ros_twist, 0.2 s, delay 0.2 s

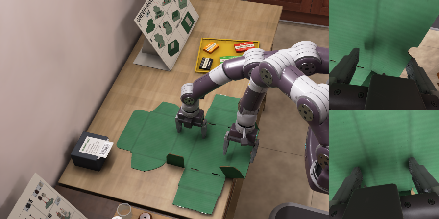R 584 -47 15, -1 0 -100, 100 0 -1, 93. L 374 31 45, 5 26 -96, -100 1 -6, 94. Base. Camera 189 1063 1489, 27 -61 -75, -94 -33 -7

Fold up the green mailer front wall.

right_twist: {linear: {x: 0.000, y: 0.000, z: 0.000}, angular: {x: 0.00, y: 0.00, z: 0.00}}
right_gripper: {position: 0.094}
left_twist: {linear: {x: 0.064, y: -0.005, z: 0.061}, angular: {x: 0.03, y: -0.28, z: -0.08}}
left_gripper: {position: 0.094}
cmd_vel: {linear: {x: 0.000, y: 0.000}, angular: {z: 0.00}}
